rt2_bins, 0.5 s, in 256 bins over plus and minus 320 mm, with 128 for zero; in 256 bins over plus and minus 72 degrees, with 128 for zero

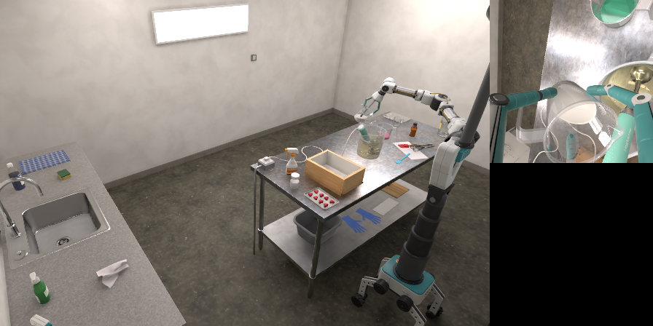R 792 -426 1224, 43 8 -90, -86 34 -38, 76, tips 0 -32 200, 31 16 200, -58 33 200. Base. Camera -440 1826 2236, 66 -54 -53, -64 -77 0

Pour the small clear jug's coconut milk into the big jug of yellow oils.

0 128 128 128 128 128 128 166 128 128 128 128 128 128 128 128 128 128 128 128
